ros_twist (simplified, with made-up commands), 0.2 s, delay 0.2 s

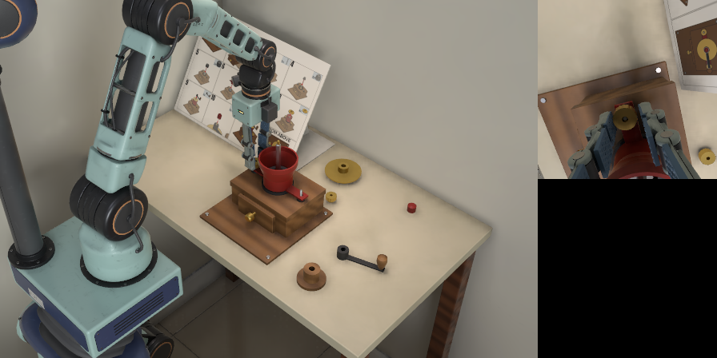R 465 55 118, -1 0 -100, 100 1 -1, 30. Base. Camera -498 -915 1240, 54 52 -66, 70 -72 0

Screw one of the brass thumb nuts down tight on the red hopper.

twist: {linear: {x: -0.009, y: -0.004, z: -0.001}, angular: {x: 0.00, y: 0.00, z: 0.00}}
gripper: {position: 0.030}
cmd_vel: {linear: {x: 0.000, y: 0.000}, angular: {z: 0.00}}
